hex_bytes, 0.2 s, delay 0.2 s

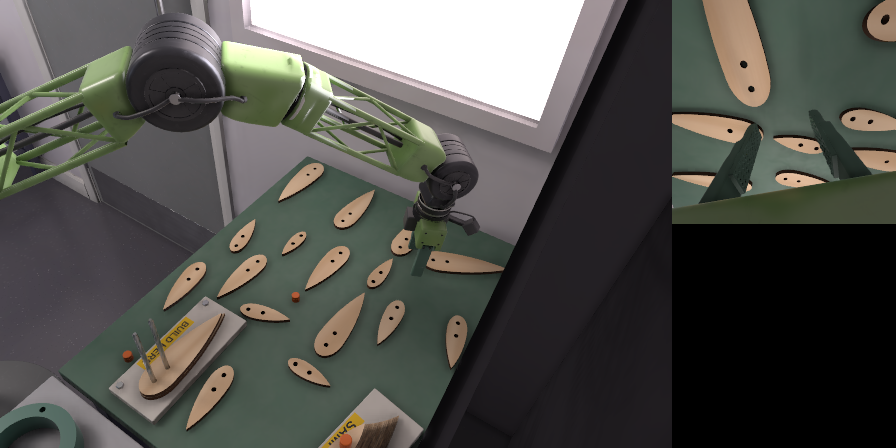R 197 786 706, -8 100 0, -4 -1 -100, 63. Camera 827, 3 70 71, 100 -4 0

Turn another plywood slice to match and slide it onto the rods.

8B977B82B7FE822855657
